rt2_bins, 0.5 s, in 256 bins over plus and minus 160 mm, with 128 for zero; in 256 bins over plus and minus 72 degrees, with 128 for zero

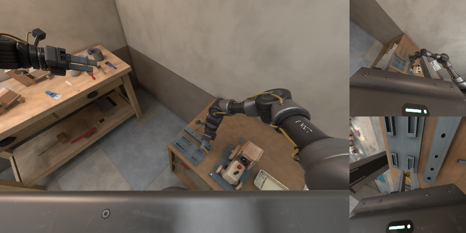R 434 -178 855, -40 21 -89, 79 -42 -45, 14. L 557 316 1334, 44 -75 -50, -43 -66 61, 70. Base. Head 0 55. Camera 122 0 1622, 57 0 -82, 0 -100 0

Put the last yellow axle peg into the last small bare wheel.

0 78 108 107 97 154 123 238 128 128 128 128 128 128 93 128 128 128 128 128
